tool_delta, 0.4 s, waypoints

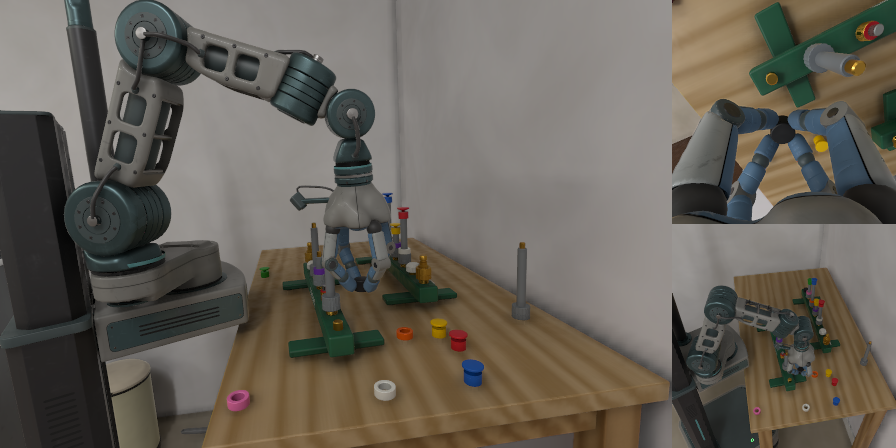R 32 189 595, 4 99 9, 87 -8 49, 23, tips 0 -22 156, 20 0 157, 0 20 157, -22 0 157. Base. Camera 1150, -1 16 99, 100 6 0

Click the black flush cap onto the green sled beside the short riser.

R520465514503503472485t500507497i485500492m500485493r514500494 B500500500
